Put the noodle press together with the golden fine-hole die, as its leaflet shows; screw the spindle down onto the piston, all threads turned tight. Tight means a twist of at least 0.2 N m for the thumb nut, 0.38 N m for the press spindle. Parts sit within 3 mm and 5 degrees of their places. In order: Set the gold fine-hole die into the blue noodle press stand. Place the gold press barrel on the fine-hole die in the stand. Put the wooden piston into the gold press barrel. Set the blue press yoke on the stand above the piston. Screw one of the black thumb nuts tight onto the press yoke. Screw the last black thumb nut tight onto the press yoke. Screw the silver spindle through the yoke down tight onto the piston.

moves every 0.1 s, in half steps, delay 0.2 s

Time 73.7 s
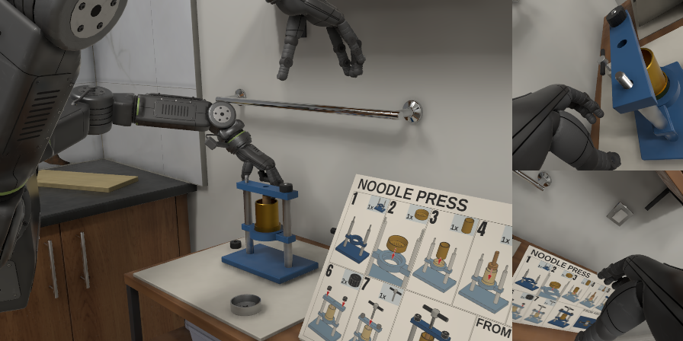C513 R520516462500600500595500530081t513490603i518589604m503590605r489590602l476588586e456489394 L495598597500600499403500526047t513490604i520431605m505431605r492466555l482467550e402541590

L432594529500440500500e438540512
L448582519500454500500e456536507
L467566511502472501500
L484542503502486501500
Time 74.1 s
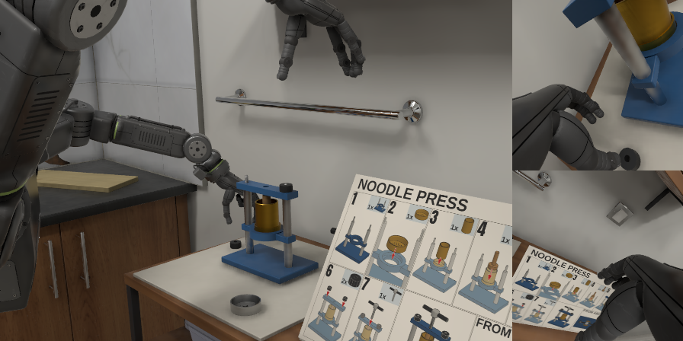C513 R520516462500600500595500530081t513490603i518589604m503590605r489590602l476588586e456489394 L484614603500600499400500491047t513490604i520431605m505431605r492466555l482467550e390548592

hold
hold
hold
hold
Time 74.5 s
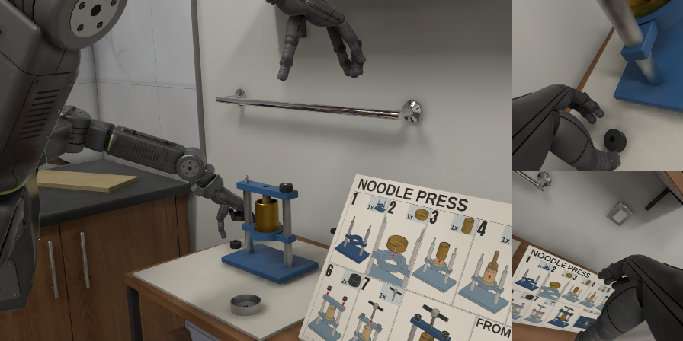C513 R520516462500600500595500530081t513490603i518589604m503590605r489590602l476588586e456489394 L482620604500600500401500485047t513490604i520431605m505431605r492466555l482467550e389550592

hold
hold
L501496498
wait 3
L497510497t500497500i500503500m500503500
L496522494501498498500t500495500i500505500m500505500
L496530494i500505500m500505500
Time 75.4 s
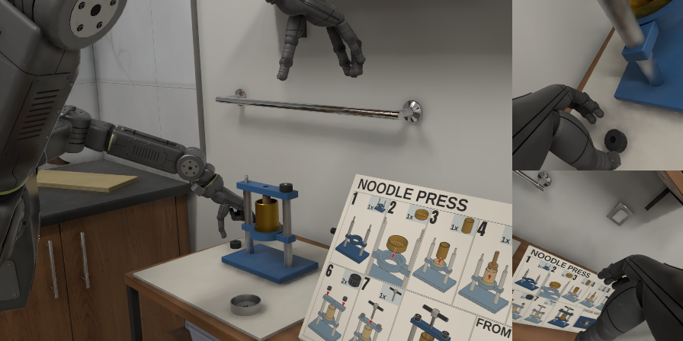C513 R520516462500600500595500530081t513490603i518589604m503590605r489590602l476588586e456489394 L482620604500600500401500485047t513490604i520431605m505431605r492466555l482467550e390550592

L497528495t499495500i500505500m500505500
L499520497t499496500i500505500m500505500
Lt500496500i500506500m500505500
Lt500496500i500506500m500505500
